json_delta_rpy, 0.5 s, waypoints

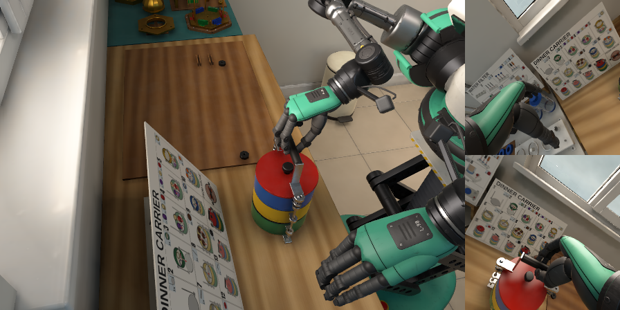R 505 27 242, 22 12 -97, 98 -3 22, 14, tips 15 32 124, 24 61 125, 6 61 126, -10 43 56, -22 41 51. L 505 334 315, 0 0 -100, -100 0 0, 96, tips 15 12 123, 21 -106 124, 4 -106 125, -13 -107 122, -28 -104 102. Base. Camera 738 527 802, -14 -66 -74, -98 18 2

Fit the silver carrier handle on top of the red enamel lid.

{"right": {"position": {"x": -0.3, "y": -1.6, "z": -9.1}, "rotation": {"roll": 1.0, "pitch": 0.4, "yaw": -0.6}, "grip": 0.00, "thumb": {"thumb_x": 1.0, "thumb_y": 8.3, "thumb_z": -2.1}, "index": {"index_x": -1.2, "index_y": -4.6, "index_z": -1.1}, "middle": {"middle_x": -0.1, "middle_y": -4.8, "middle_z": -1.9}, "ring": {"ring_x": -0.1, "ring_y": 0.3, "ring_z": -0.1}, "little": {"little_x": 0.7, "little_y": -0.8, "little_z": 0.9}}, "left": {"position": {"x": -0.2, "y": -0.3, "z": 0.2}}}
